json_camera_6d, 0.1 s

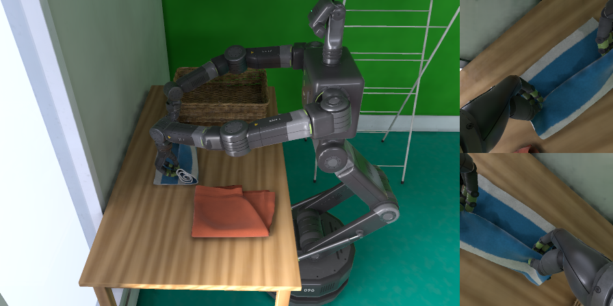R -209 -63 1737, 58 70 42, -81 49 32, 8, tips 18 36 125, 22 60 126, 4 58 125, -13 54 122, -27 54 110. L -215 62 1585, 59 58 57, 81 -40 -43, 0, tips 16 -44 123, 24 -56 126, 3 -55 125, -12 -49 122, -27 -51 110. Base. Camera 1080, 0 -78 -62
{"right": {"position": [-0.209, -0.063, 1.737], "rotation": [-0.017, 0.521, -0.853, -0.813, 0.489, 0.315], "gripper": 0.008, "thumb": [0.018, 0.036, 0.125], "index": [0.022, 0.060, 0.126], "middle": [0.004, 0.058, 0.125], "ring": [-0.013, 0.054, 0.122], "little": [-0.027, 0.054, 0.110]}, "left": {"position": [-0.215, 0.062, 1.585], "rotation": [0.017, -0.710, 0.704, 0.808, -0.405, -0.428], "gripper": 0.000, "thumb": [0.016, -0.044, 0.123], "index": [0.024, -0.056, 0.126], "middle": [0.003, -0.055, 0.125], "ring": [-0.012, -0.049, 0.122], "little": [-0.027, -0.051, 0.110]}, "base": [0.000, 0.000, 0.000]}

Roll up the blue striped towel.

{"right": {"position": [-0.209, -0.063, 1.738], "rotation": [-0.017, 0.522, -0.853, -0.813, 0.490, 0.316], "gripper": 0.001, "thumb": [0.019, 0.068, 0.109], "index": [0.020, 0.040, 0.118], "middle": [0.005, 0.049, 0.121], "ring": [-0.013, 0.051, 0.122], "little": [-0.027, 0.054, 0.110]}, "left": {"position": [-0.216, 0.062, 1.586], "rotation": [0.018, -0.710, 0.704, 0.810, -0.402, -0.426], "gripper": 0.000, "thumb": [0.019, -0.070, 0.109], "index": [0.020, -0.036, 0.118], "middle": [0.004, -0.048, 0.121], "ring": [-0.012, -0.050, 0.122], "little": [-0.027, -0.051, 0.110]}, "base": [0.000, 0.000, 0.000]}
